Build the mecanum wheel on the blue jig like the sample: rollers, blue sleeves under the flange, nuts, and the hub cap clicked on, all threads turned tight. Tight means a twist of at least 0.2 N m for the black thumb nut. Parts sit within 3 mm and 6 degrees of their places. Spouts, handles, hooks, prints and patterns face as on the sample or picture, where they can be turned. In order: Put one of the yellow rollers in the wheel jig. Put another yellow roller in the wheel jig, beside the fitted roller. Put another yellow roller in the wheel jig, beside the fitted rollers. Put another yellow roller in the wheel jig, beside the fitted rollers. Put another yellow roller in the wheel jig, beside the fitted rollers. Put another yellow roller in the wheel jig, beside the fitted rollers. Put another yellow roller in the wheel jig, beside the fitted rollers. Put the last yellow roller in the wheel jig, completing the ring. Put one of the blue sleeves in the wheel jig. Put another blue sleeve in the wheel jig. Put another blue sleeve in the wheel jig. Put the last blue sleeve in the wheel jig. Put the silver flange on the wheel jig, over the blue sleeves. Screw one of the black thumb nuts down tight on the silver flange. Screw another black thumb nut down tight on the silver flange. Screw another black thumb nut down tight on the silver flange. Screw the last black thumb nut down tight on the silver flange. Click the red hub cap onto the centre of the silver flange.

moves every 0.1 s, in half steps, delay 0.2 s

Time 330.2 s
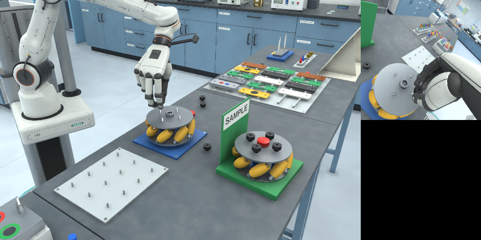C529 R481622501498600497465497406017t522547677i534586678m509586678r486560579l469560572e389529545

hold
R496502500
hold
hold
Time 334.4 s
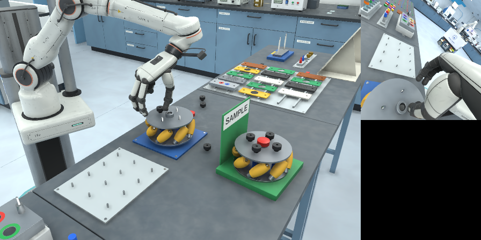C529 R475623491491599495415490448063t523520676i534604678m509604678r486557593l469556584e407542537

R471502522t493508499
R480500531500494502500t490503499
R492498535t492498500
R502500532500494500500t494494501
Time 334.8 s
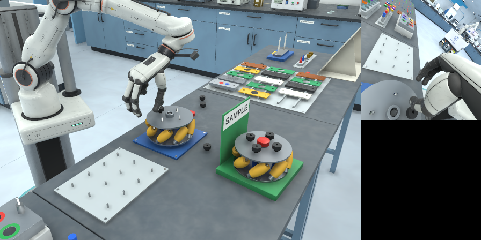C529 R469624493491599495416490446047t525536675i534604678m509604678r486557594l469556585e402538538

R514500525500494500500t496491502
R521498517500494500500t499490502
R526500502t501491502
R527500490502496500500t503492501
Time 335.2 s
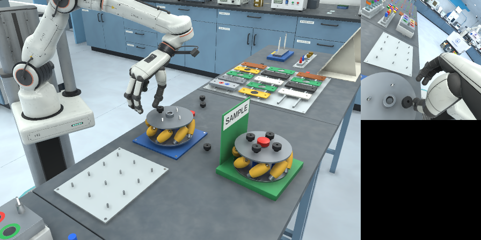C529 R471624499491599494419489443049t516534676i534604678m509604678r486557594l469556585e401537541

R523500478500496500500t506493501
R516498471500496500500t508497500
R506494468500496498500t509501500
R496494466500496498500t508506500
